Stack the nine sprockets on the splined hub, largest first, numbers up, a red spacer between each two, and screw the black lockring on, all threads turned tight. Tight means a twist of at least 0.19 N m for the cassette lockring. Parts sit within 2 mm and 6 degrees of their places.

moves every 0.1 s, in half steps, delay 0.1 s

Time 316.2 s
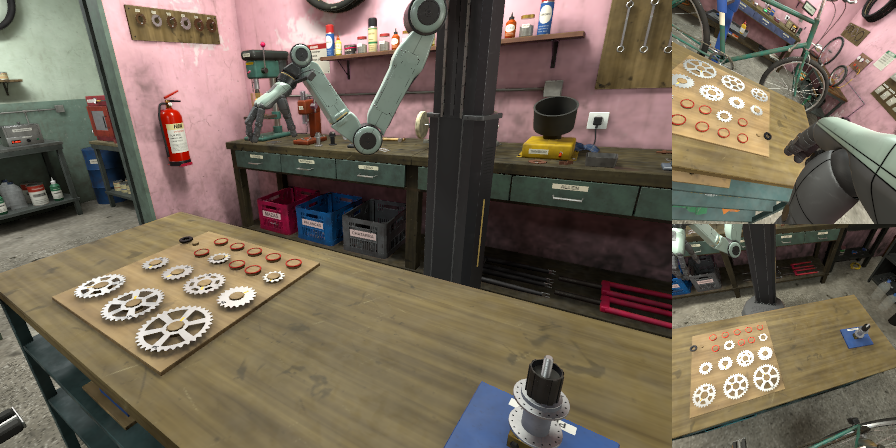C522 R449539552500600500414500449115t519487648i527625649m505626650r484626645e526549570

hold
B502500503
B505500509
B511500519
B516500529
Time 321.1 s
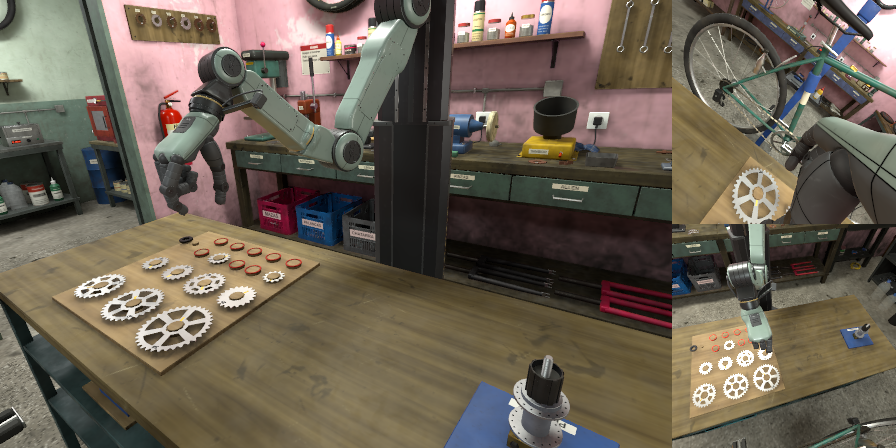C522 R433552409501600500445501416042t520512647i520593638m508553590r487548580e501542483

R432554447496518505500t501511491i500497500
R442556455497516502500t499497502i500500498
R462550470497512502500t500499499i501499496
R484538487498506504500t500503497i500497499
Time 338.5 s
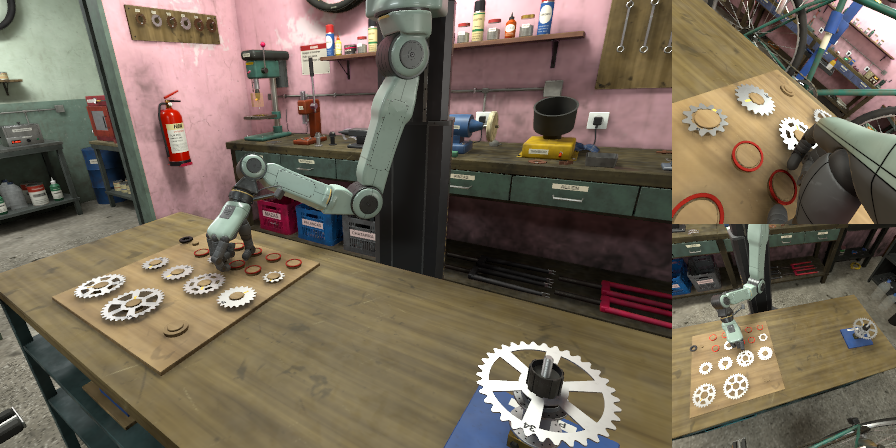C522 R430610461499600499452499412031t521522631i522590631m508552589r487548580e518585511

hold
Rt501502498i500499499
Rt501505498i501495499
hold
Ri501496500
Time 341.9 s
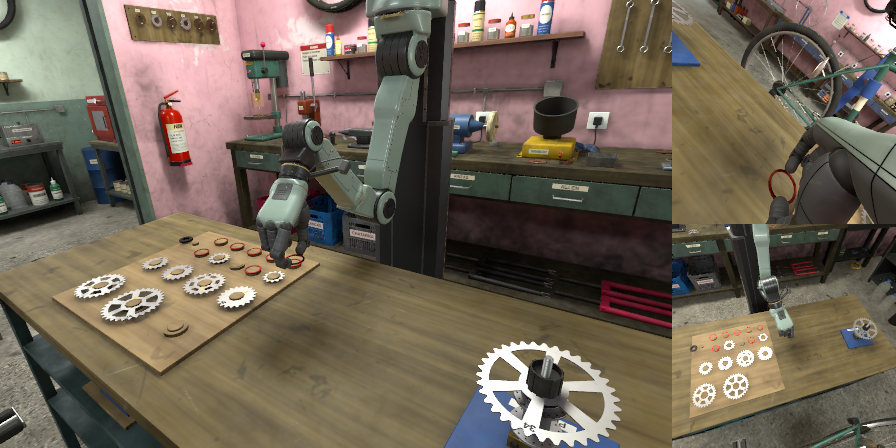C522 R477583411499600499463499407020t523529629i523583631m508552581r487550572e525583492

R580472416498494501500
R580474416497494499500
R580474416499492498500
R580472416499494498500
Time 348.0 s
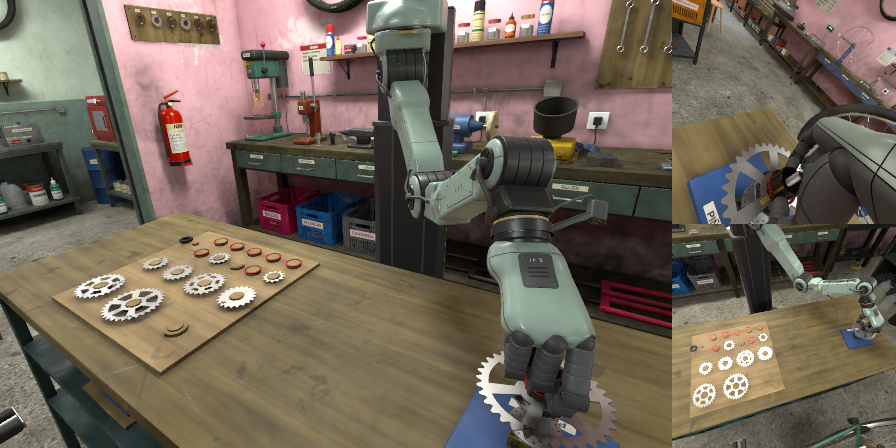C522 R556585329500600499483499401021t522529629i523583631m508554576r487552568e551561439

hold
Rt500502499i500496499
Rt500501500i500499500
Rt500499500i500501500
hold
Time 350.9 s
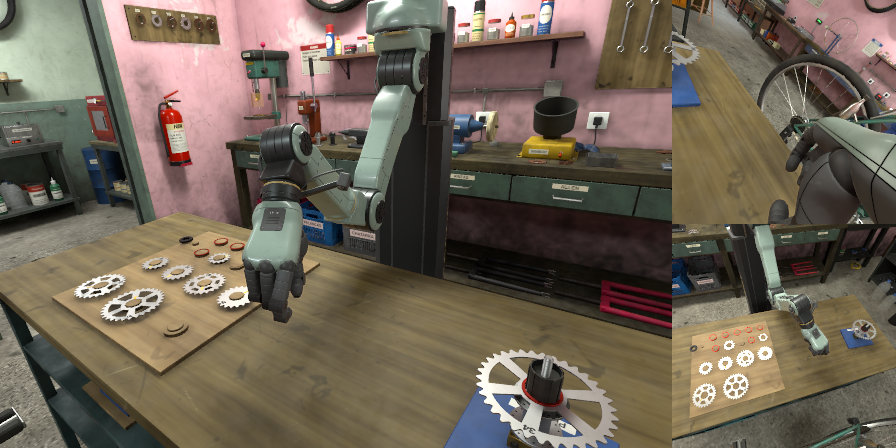C522 R477582371500600498484498401025t522526629i523586631m508552589r487549579e514575461

R395516553
R397516554
R397516554
R397516554
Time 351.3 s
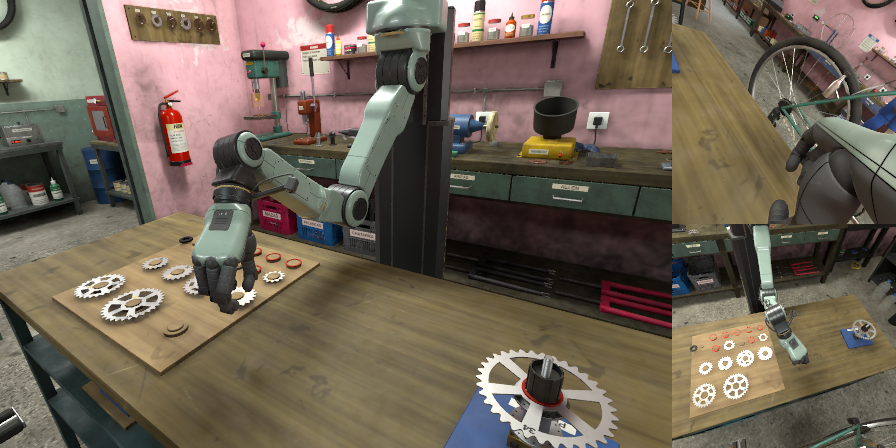C522 R456585381500600498484498401025t522526629i523586631m508552589r487549579e503574468

R397516554
R397516554
R397518554
R398516553
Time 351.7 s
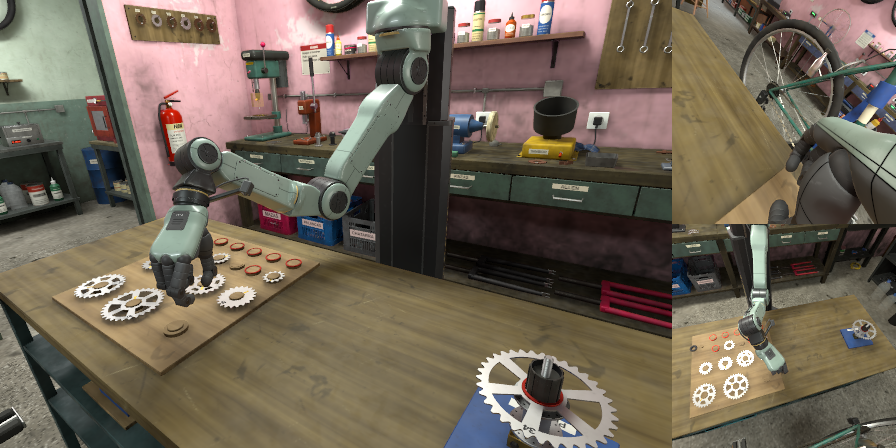C522 R430589395500600498484499401025t522526629i523586631m508552589r487549579e492571474

R398516553
R397516554
R398516553
R401514551
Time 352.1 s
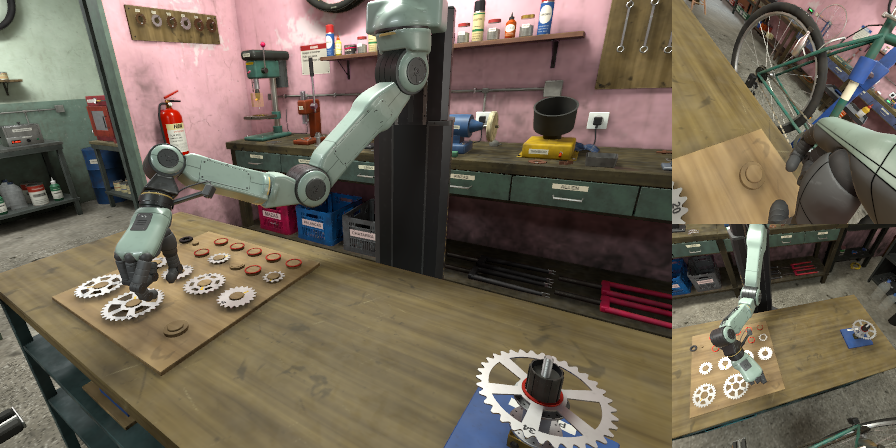C522 R407593407501600499484499401025t522526629i523586631m508552589r487549579e479563479

R412514546
R430518539
R441522531499500503500
R453524523
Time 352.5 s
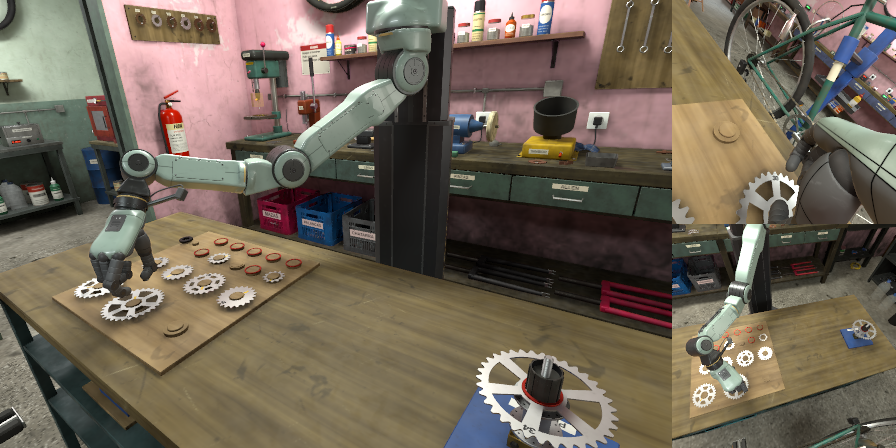C522 R389597416501600498484499401025t522526629i523586631m508552589r487549579e467551483

R471528515
R489528505
R497516499
hold
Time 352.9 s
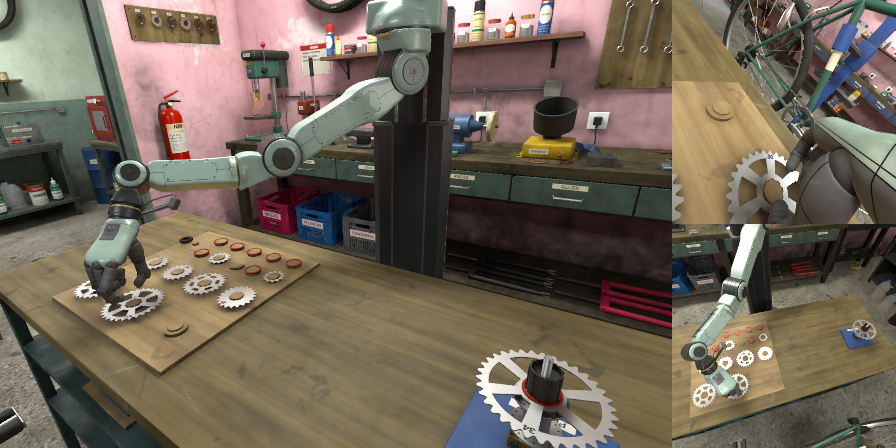C522 R383603419500600498484498401025t522526629i523586631m508552589r487549579e462543484

hold
R501500502
hold
R500502500t500498500i499502500
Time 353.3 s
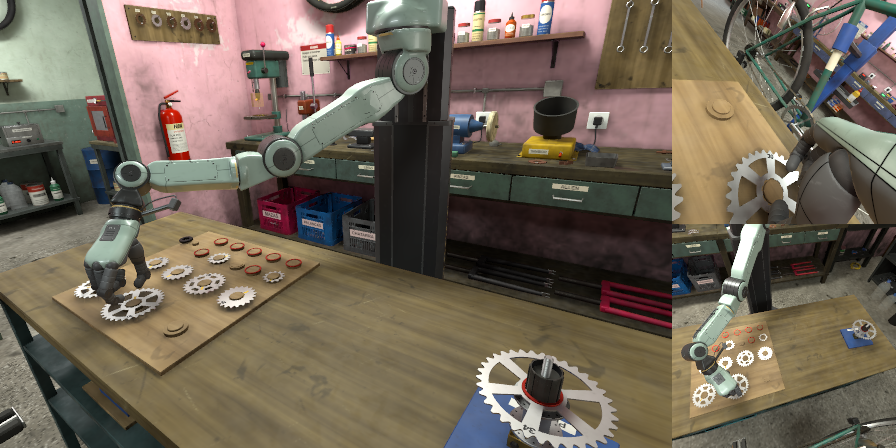C522 R383603419500600498484498401025t522526629i523586631m508552589r487549579e462544484

R502508499t500496501i499504501
R502516499500502500500
R500524500
R500526500
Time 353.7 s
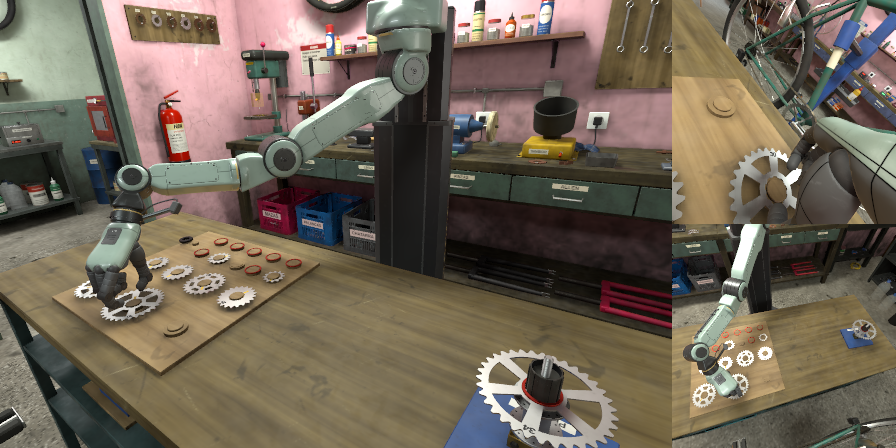C522 R383606419500600498483498401030t522522630i522590632m508552589r487549579e463544484

R500520500
R500512500
hold
hold
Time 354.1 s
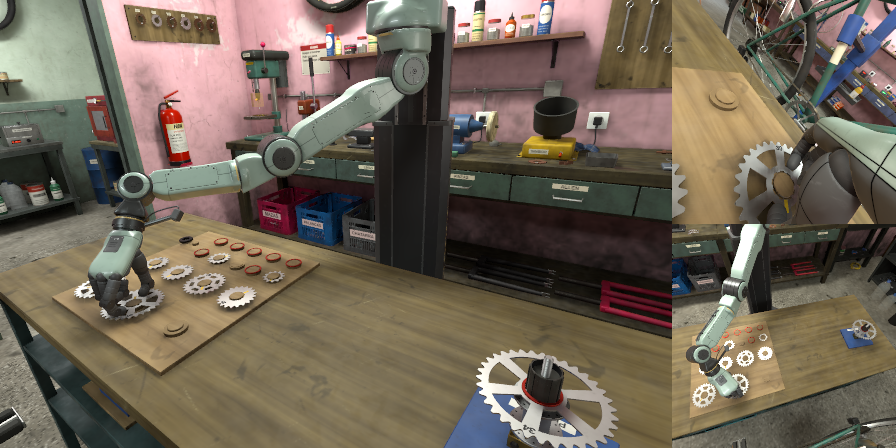C522 R383610419500600498483498401030t522522630i522590632m508552589r487549579e462543484

hold
Rt500501499i500500499
Rt500505499i500496499
hold
hold
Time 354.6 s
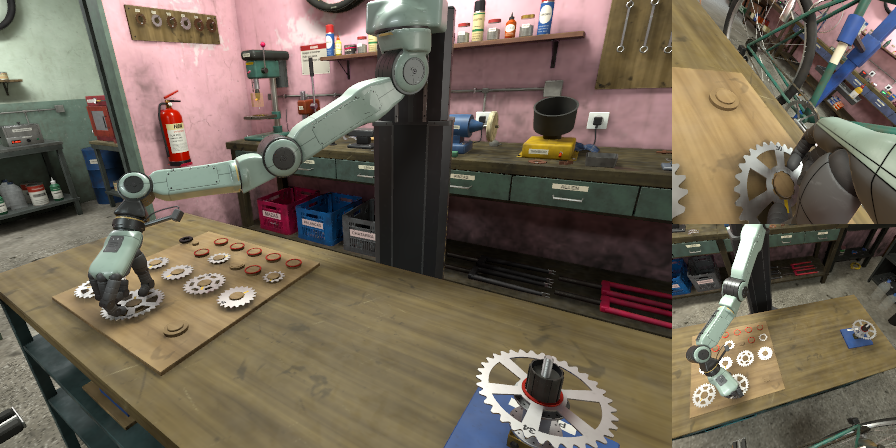C522 R383610419500600498483498401029t522523629i522589631m508552589r487549579e462543484

Rt500499500
Rt500501500i501496498m500500498r500500498
Rm500500496r500500497
Rt501504499i501495499r500500496
Rm500500496r500500497
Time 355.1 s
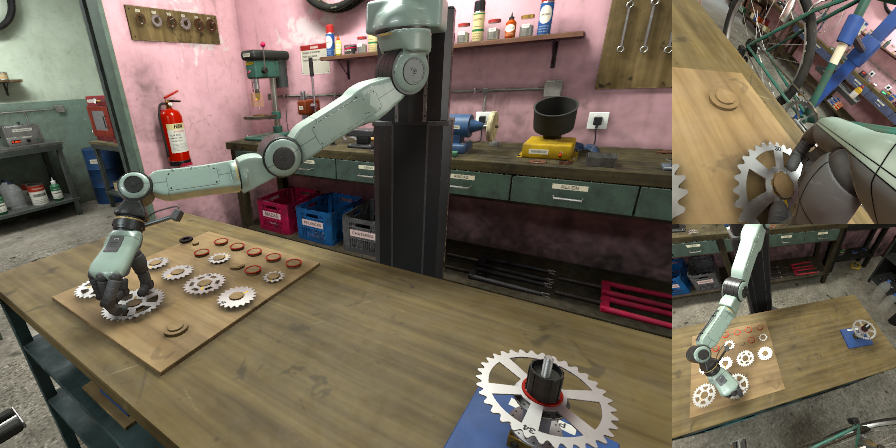C522 R383610419500600498483498401026t522524629i522587630m508552587r487549578e462543484

Rm500500497r500501497
Rt500503499
hold
R500496500
R500488500
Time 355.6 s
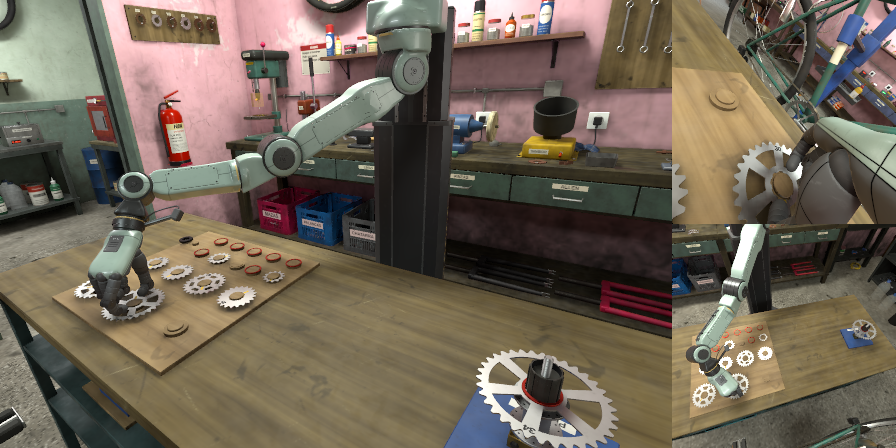C522 R383609419500600498483498401025t522526629i522586631m508552583r487550574e462543484

R504470499
R508456497500502500500
R523456487500506500500
R540466477500508500500
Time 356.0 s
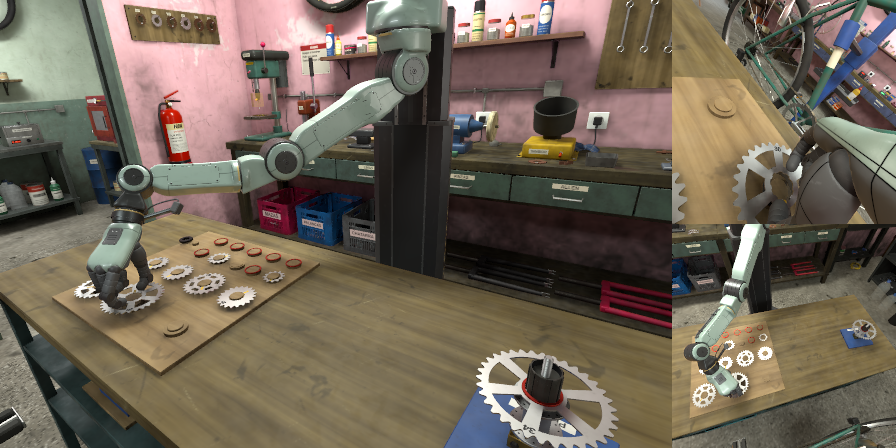C522 R384604419500600498483498402025t522526629i522586631m508552583r487550574e464546484

R551476475500508500500
R559478469500510500500
R572480463502512499500
R583484458501514497500
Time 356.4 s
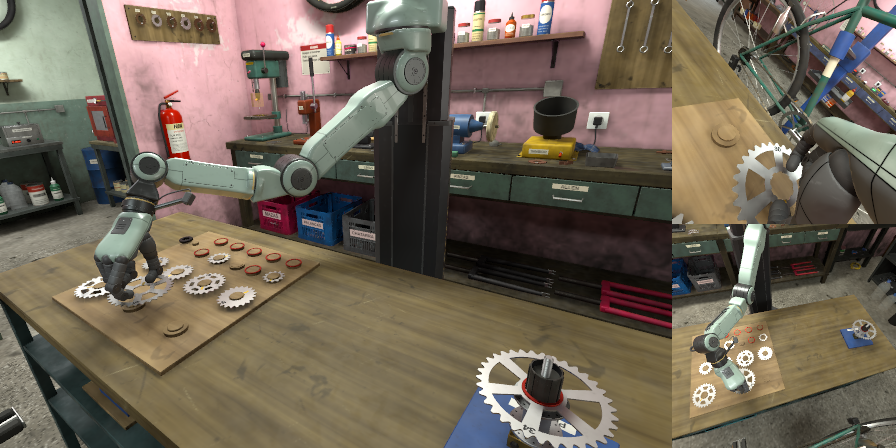C522 R395597413499600498476498403025t522526629i522586631m508552583r487550574e473558483

R592484451499516498500
R602482447500516500500
R605480445502516499500
R603480446502518499500
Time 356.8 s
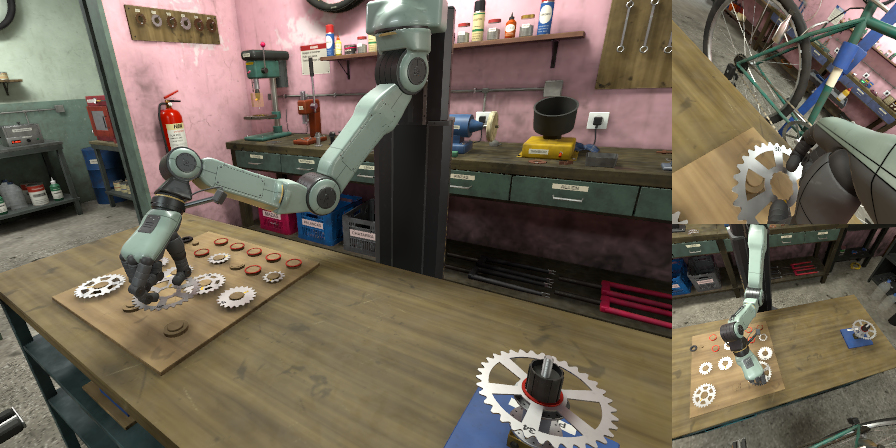C522 R412594404499600498466498406025t522526629i522586631m508552583r487550574e487570479

R603482446500518500500
R603482446499518498500
R605480447501516497500
R605480447502516499500
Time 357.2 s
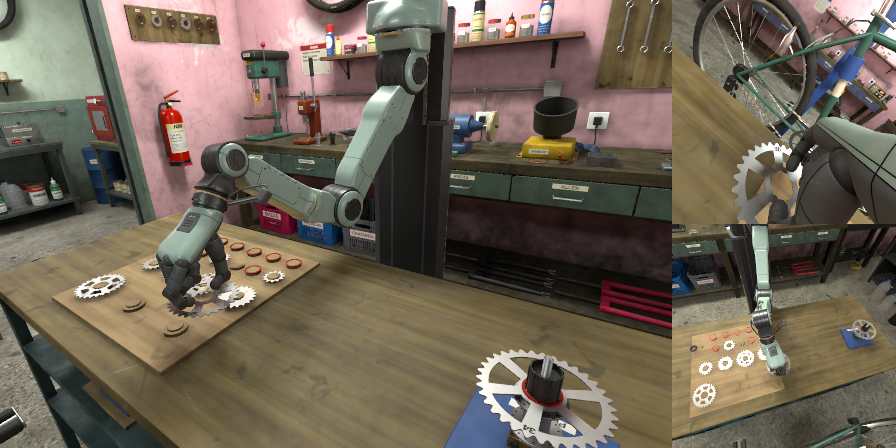C522 R438589391499600498451498413025t522526629i522586631m508552583r487550574e501577473

R603480446500518500500
R605482445500518500500
R605482447502516499500
R603480446502516499500
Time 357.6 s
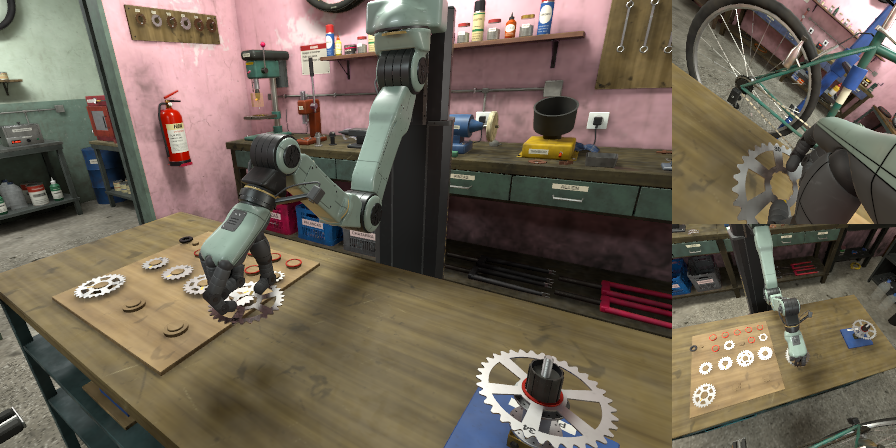C522 R461585379499600499440498420025t522526629i522586631m508552583r487550574e514578466

R603480446500518500500
R603480446500518500500
R603480446501516497500
R605480447501516497500
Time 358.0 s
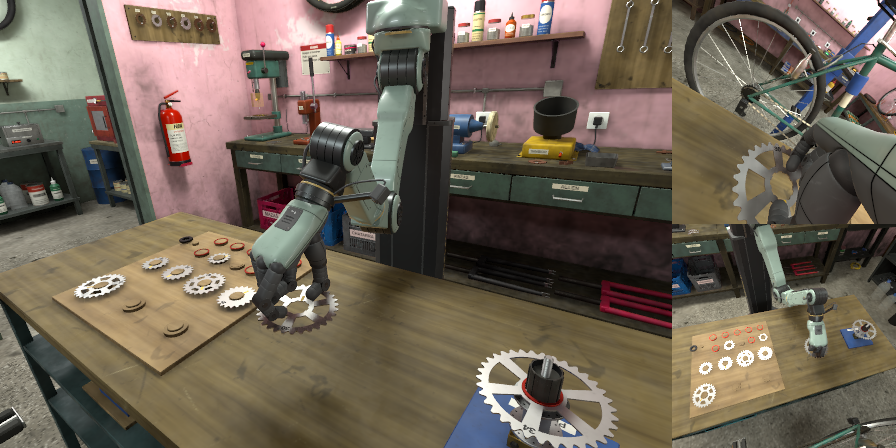C522 R482582369498600499430498428025t522526629i522586631m508552583r487550574e526576457

R605480447500518500500
R605480447500518500500
R605480445500518500500
R603480446500518500500
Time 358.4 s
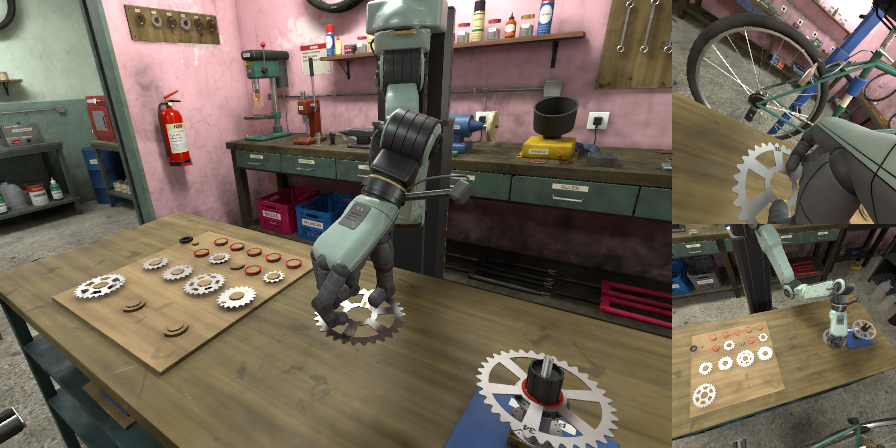C522 R508577355499600499420499440025t522526629i522586631m508552583r487550574e538569447

R603480446500516500500
R603480448500516500500
R601480450500516500500
R599482449499516498500
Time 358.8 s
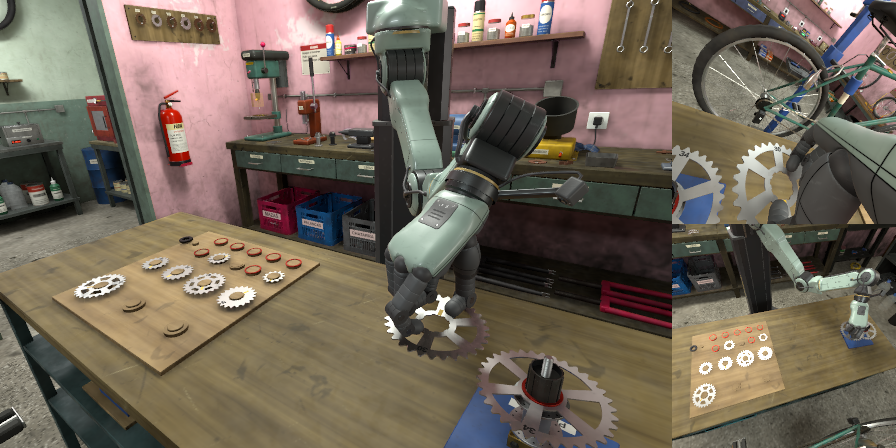C522 R531573343499600500413499452025t522526629i522586631m508552583r487550574e552558437

R588488454499514498500
R578492461498512501500
R562502470497510499500
R536516482
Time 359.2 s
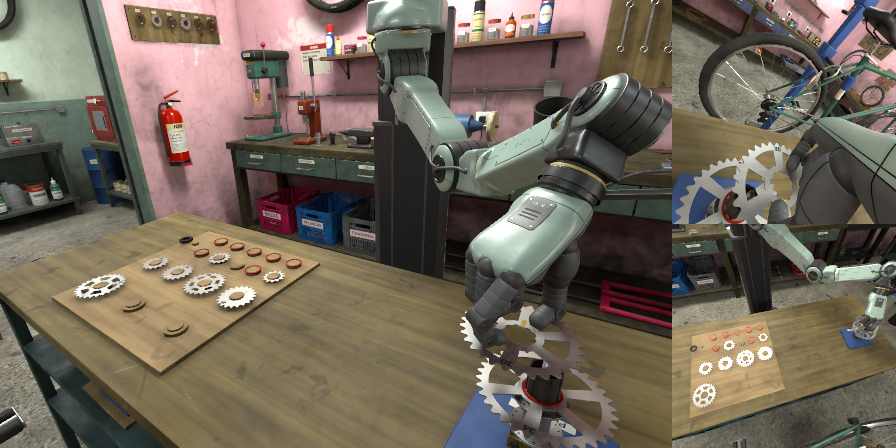C522 R551570333498600500408499462025t522526629i522586631m508552583r487550574e563541428

R514520493
R503512498500500500500
hold
hold
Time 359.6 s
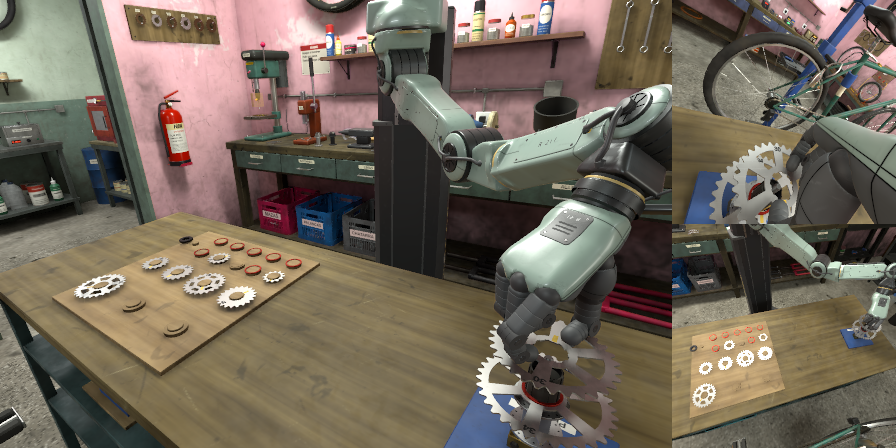C522 R556573330498600500407498464025t522526629i522586631m508552583r487550574e566537427

R497504499499500496500
R497510499500500493500
R494518499502500492500
R494522499500500490500
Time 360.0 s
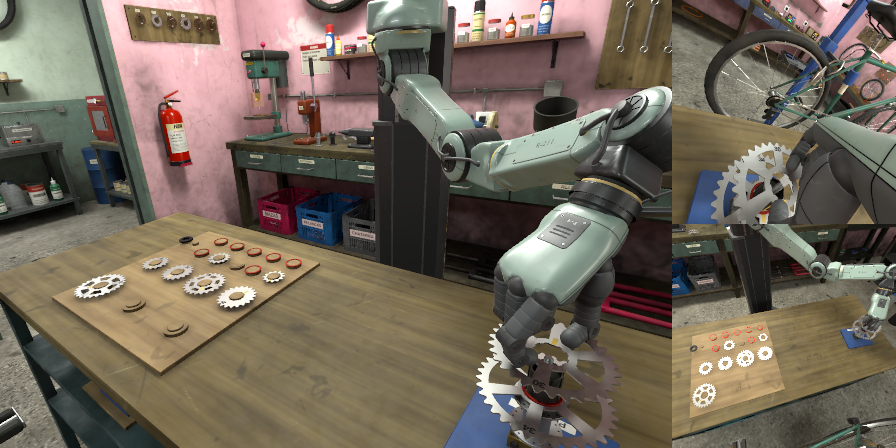C522 R556575330501600500407501464025t522526629i522586631m508552583r487550574e565538427

R497520499500498490500
R498512501500498493500
R498506501
R501502502
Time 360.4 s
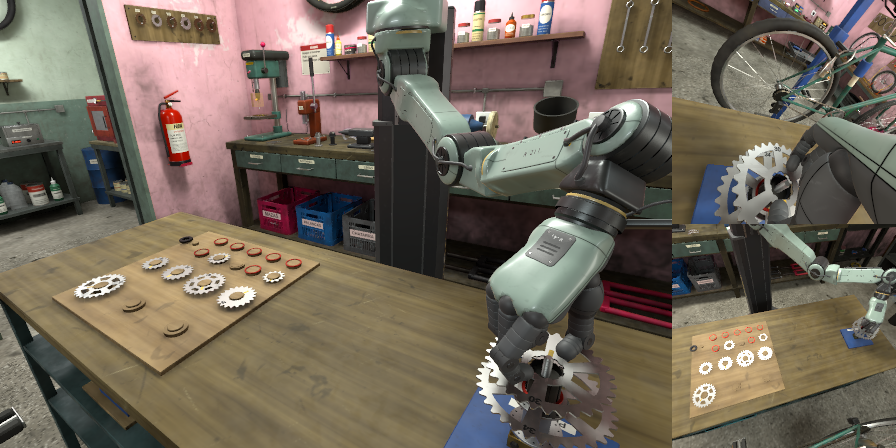C522 R556579330507600500407507464025t522526629i522586631m508552583r487550574e563540427

R503500501
R506502501
R506500501498500504500
R504500502497500509500
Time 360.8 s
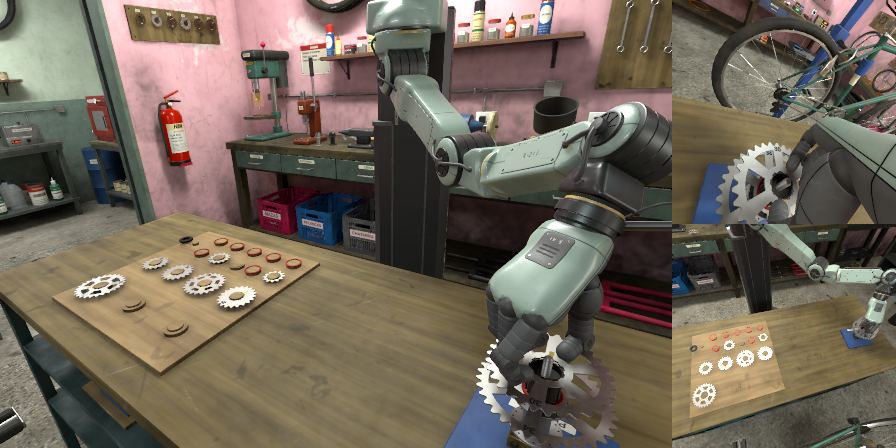C522 R556579330508600500407507464025t522526629i522586631m508552583r487550574e563540428

R504502502496500512500
R503502501497500509500
R500502500499502506500
R498502501
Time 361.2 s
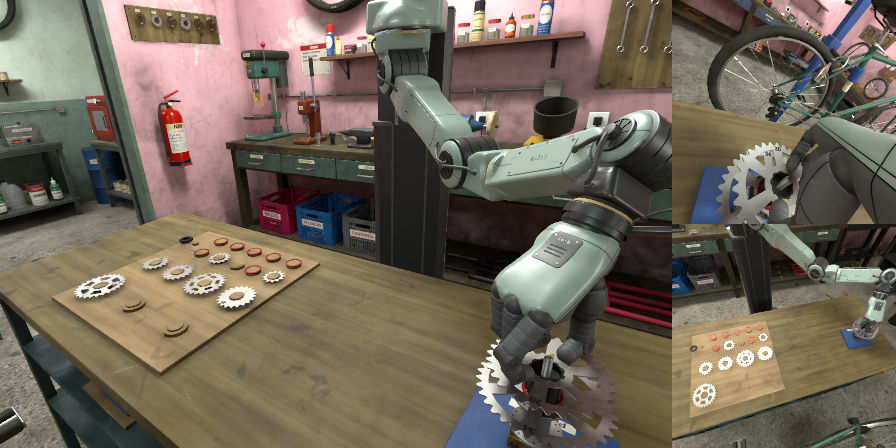C522 R556580330501600498407500464025t522526629i522587631m508552583r487550574e565541429

R498502501498502501500
hold
hold
hold
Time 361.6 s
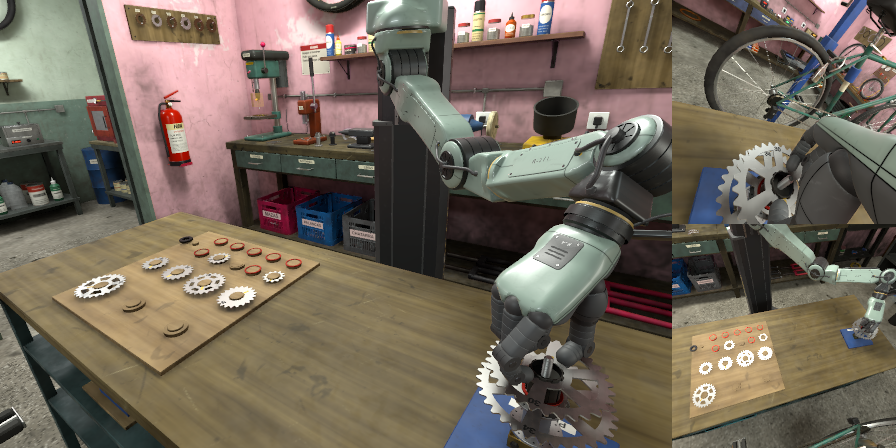C522 R556580330499600497406498465025t522526629i522587631m508552583r487550574e566542429

R500502500
R500508500
R500512500
R500516500
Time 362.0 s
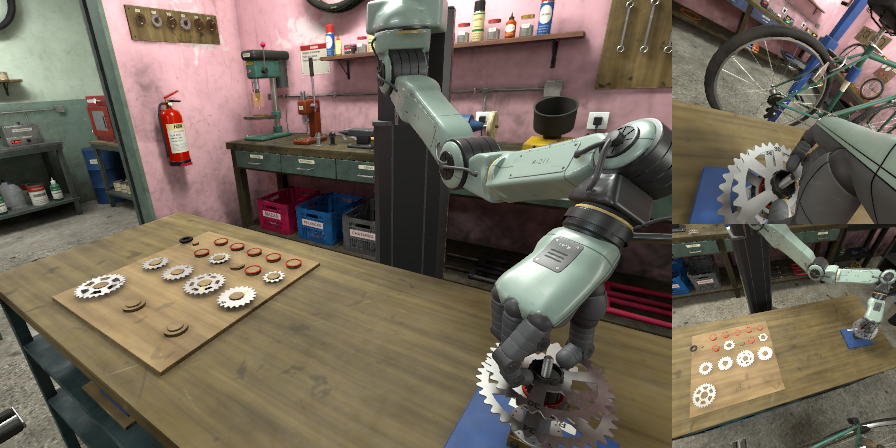C522 R556582330499600497406499465025t522526629i522586631m508552583r487550574e566542429

R500514500
R500508500
R500502500
R498500501
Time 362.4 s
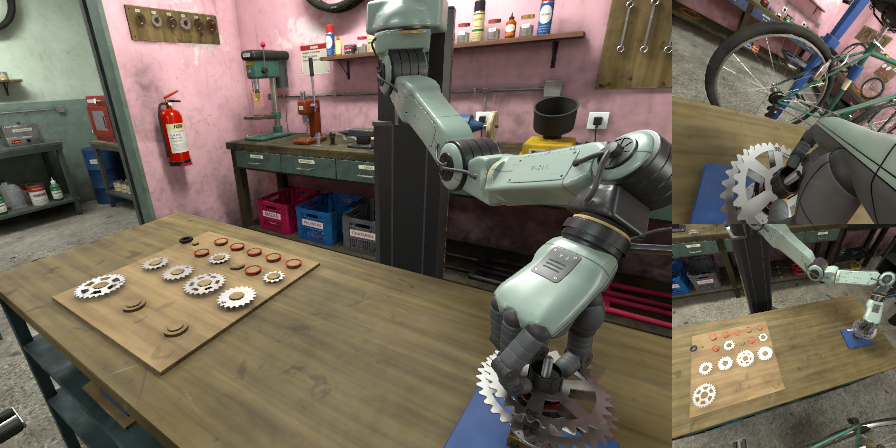C522 R556584330499600497406499465025t522526629i522586631m508552583r487550574e566543429

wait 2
R500500500i500496499
Rt500501500i500499500
Rt500499500i500501500
hold
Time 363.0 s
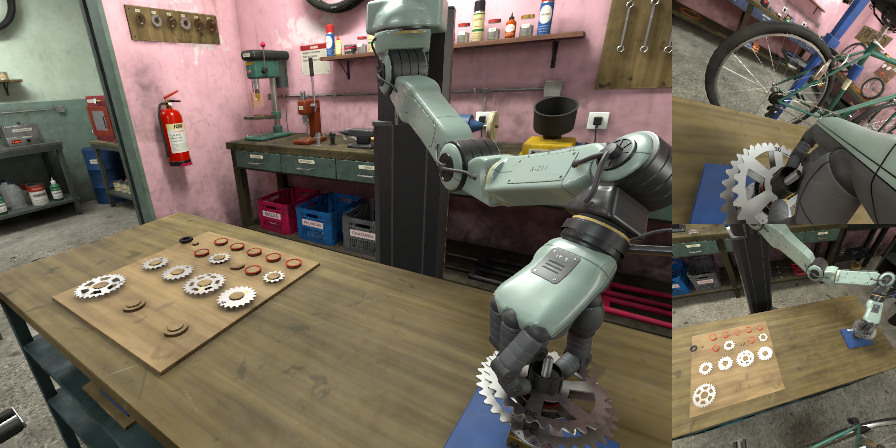C522 R556585330499600497406498465025t522526629i522586631m508552583r487550574e566543429

Rt500498500i500502500
hold
Rt499496501i500503500
Rt499496502
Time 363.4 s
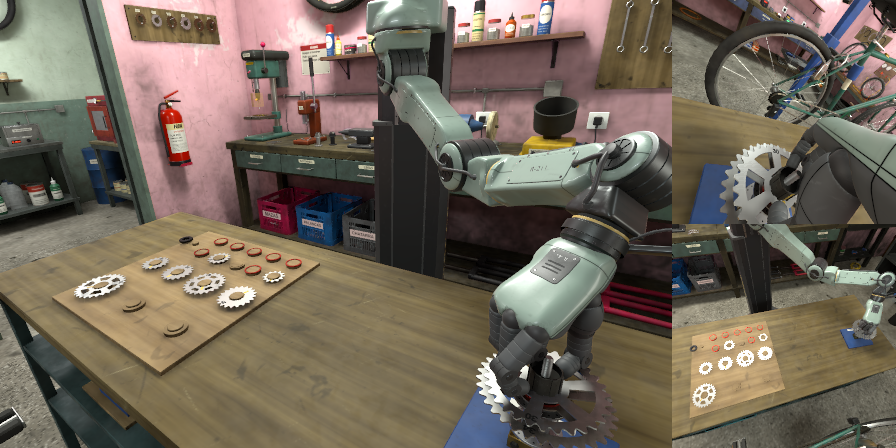C522 R556585330499600497406498465027t522524629i522588631m508552583r487550574e566543429

Rt499498501i499502501m500500502r500500502
Rm500500504r500499504
R500498500t500501499m500500505r500499504
R500486500m500500504r500499503
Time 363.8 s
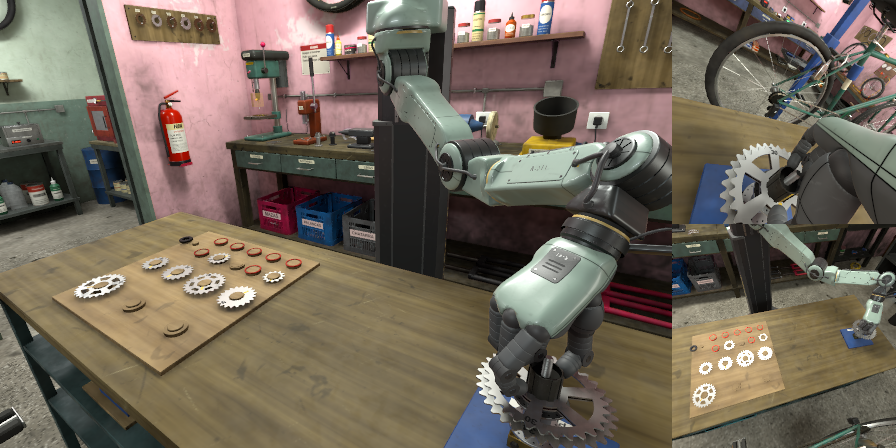C522 R556584330500600497406498465031t521521630i521591632m508552586r487549576e566543429

R500472500r500500502
R498450501500498500500r500500502
R492434506m500500501
R469450522502496499500
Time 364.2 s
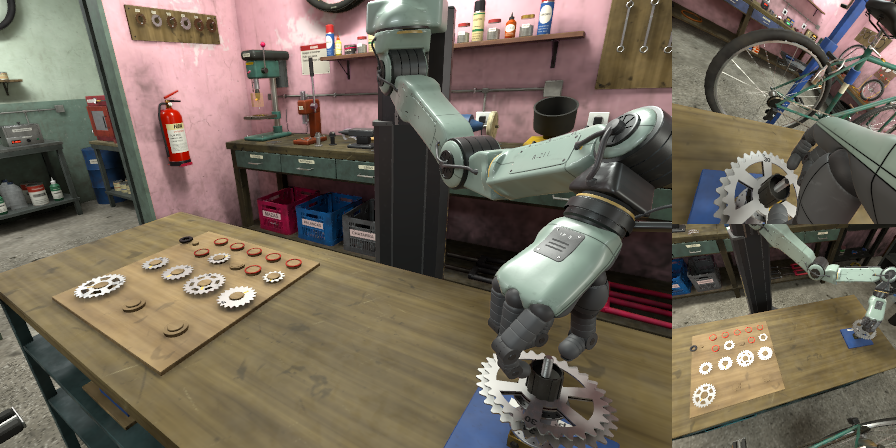C522 R556576330499600497407498464031t521522630i521591632m508552589r487548579e566541429

R447478539502494499500
R435496550500494500500
R427504555501492502500
R419512563503492501500
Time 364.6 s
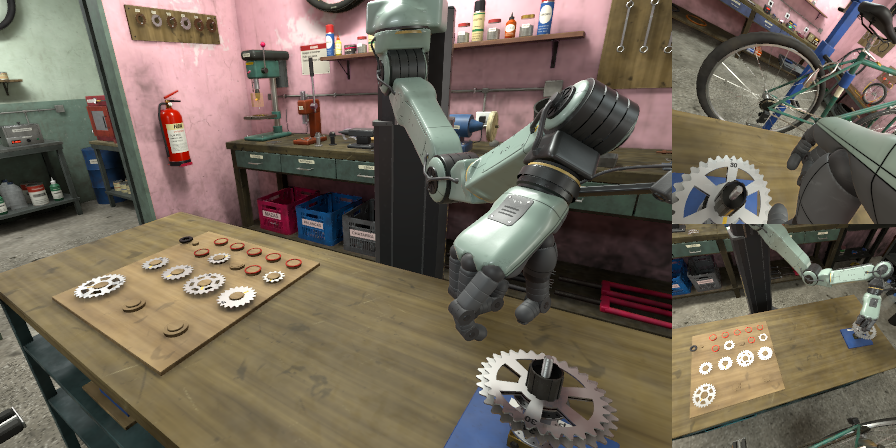C522 R544571339500600497408499460031t521522630i521591632m508552590r487548580e560550432

R412516570503492501500
R407516574501492502500
R407516574501492502500
R409516572503492501500
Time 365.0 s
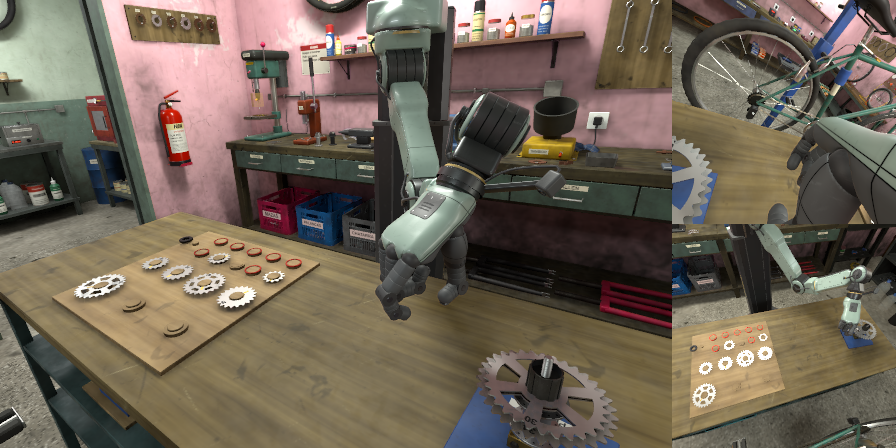C522 R525574354500600497411498454031t521522630i521591632m508552590r487548580e550565443

R412516573503492501500
R411516576501492502500
R412514577500492500500
R412514577502492499500
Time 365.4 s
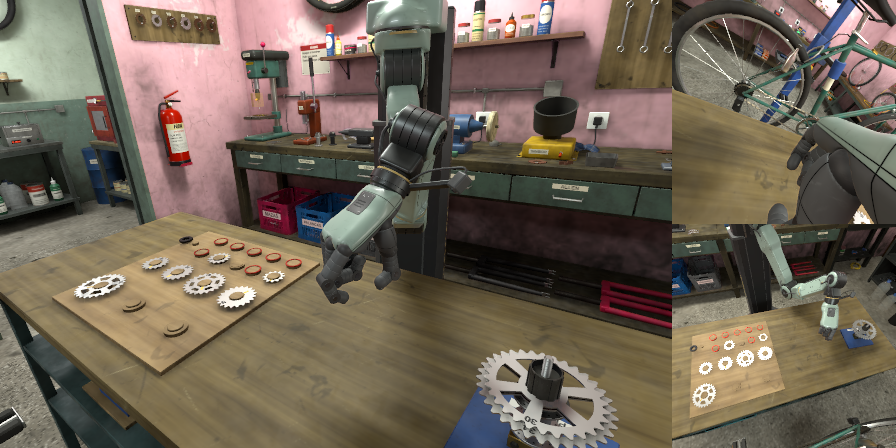C522 R507577369499600497414498449031t521522630i521591632m508552590r487548580e539576455

R412516577503492501500
R414516576501492502500
R415514578501492502500
R416514580501494502500
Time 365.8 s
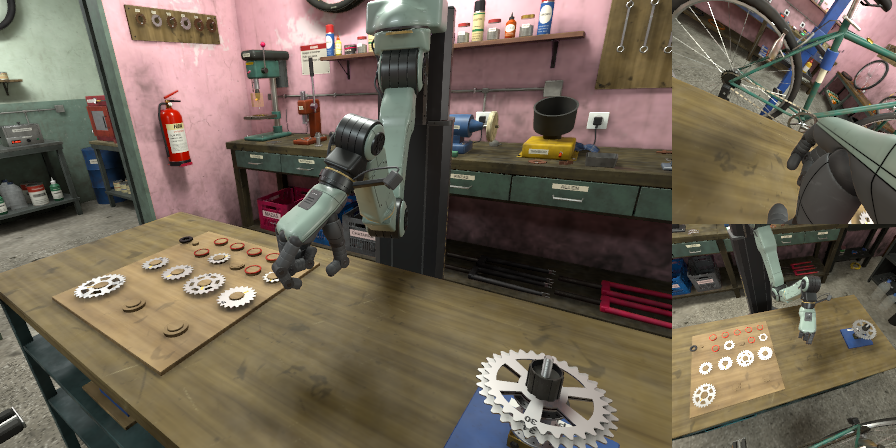C522 R485581388500600497418498442031t521522630i521591632m508552590r487548580e529584467

R416514580500492500500
R416516580502492499500
R416516582503492501500
R419514583501492502500
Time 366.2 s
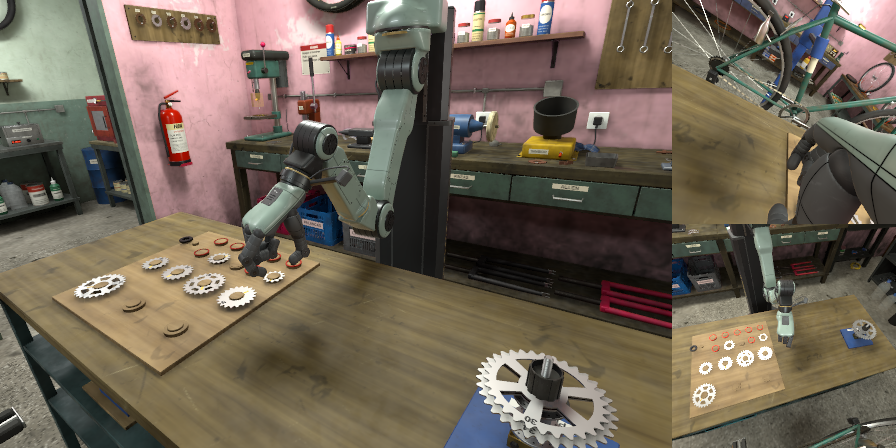C522 R467584406500600498422499437031t521522630i521591632m508552590r487548580e522588479

R420514584501492502500
R419514583501492502500
R421516583500492500500
R423516585500492500500
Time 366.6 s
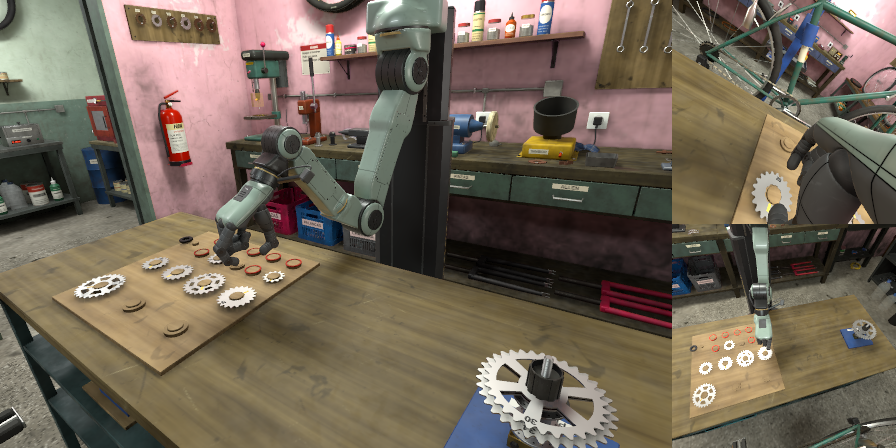C522 R449587425500600498427499432031t521522630i521591632m508552590r487548580e515590489

R421514586501492502500
R421514586501492502500
R424514587501492502500
R424514587501494502500
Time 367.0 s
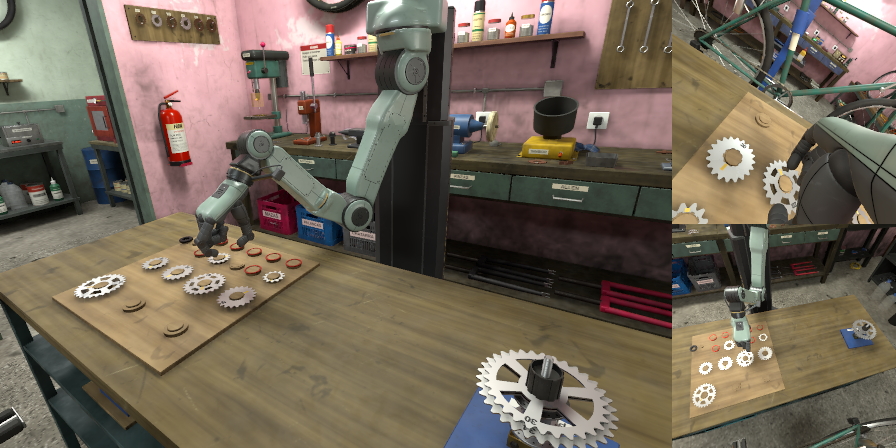C522 R431591444500600498431499427031t521522630i521591632m508552590r487548580e508590499

R425514588500494500500
R425514588500492500500
R428516589501492502500
R429516588501492502500
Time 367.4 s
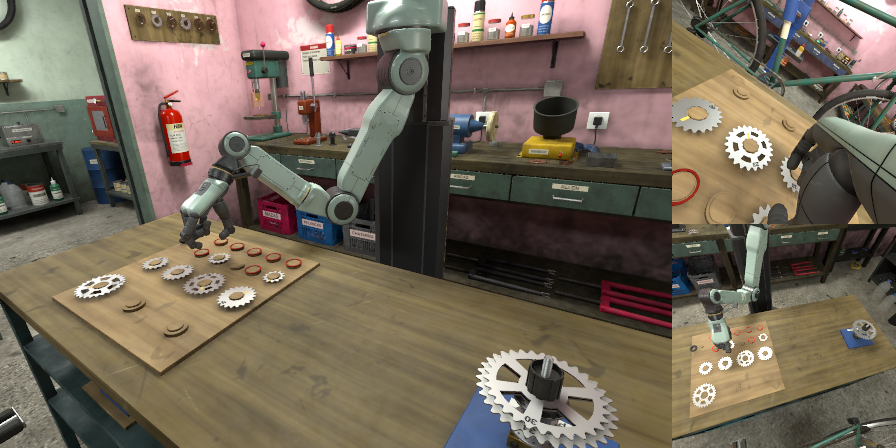C522 R414594464500600498436498423031t521522630i521591632m508552590r487548580e499587507

R435522581501492502500
R442528571501494502500
R466534545
R486532519
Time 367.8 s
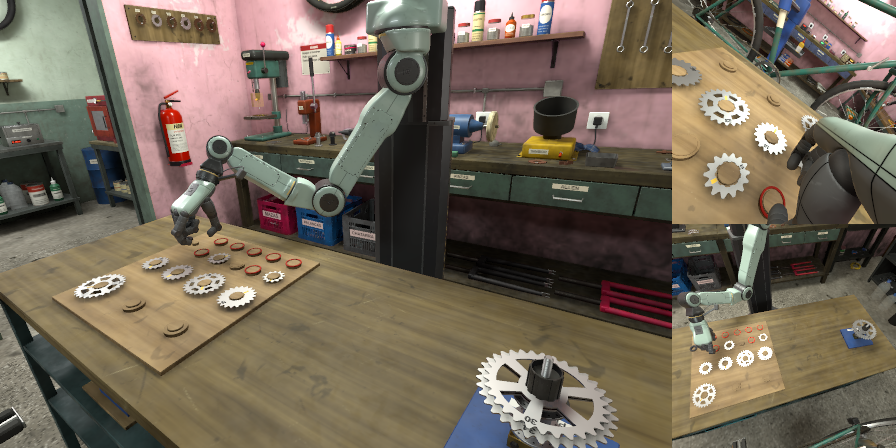C522 R401600481500600498440498420031t521522630i521591632m508552590r487548580e491583514

R498520504501500502500
hold
hold
hold
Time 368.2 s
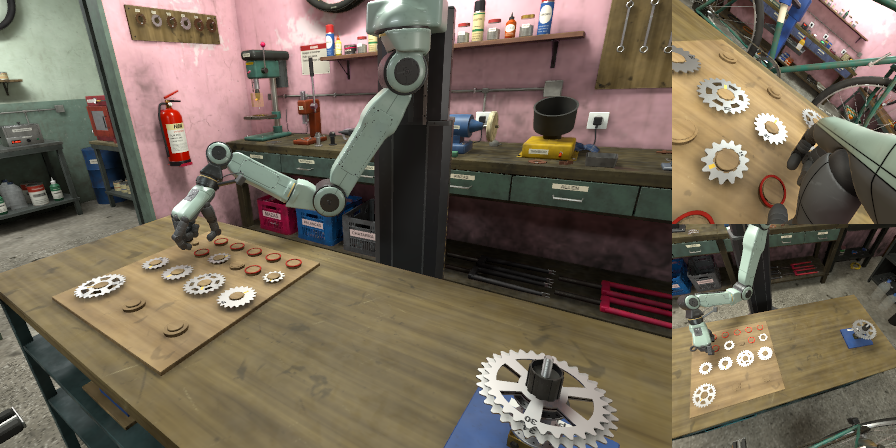C522 R400603482499600499440498420031t521522630i521591632m508552590r487548580e492583516

R501506497
R502514496
R502522496
R499526498
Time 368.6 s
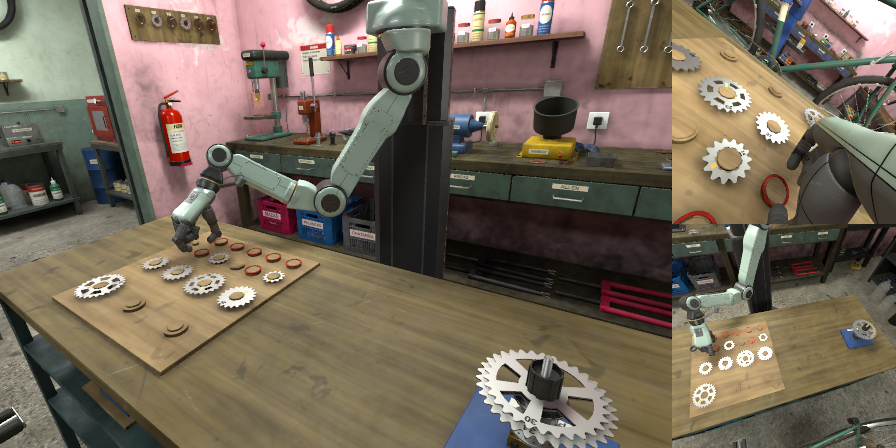C522 R400605482499600499440498420031t521522630i521591632m508552590r487548580e492584515

R500522500
R500514500
R500506500
hold
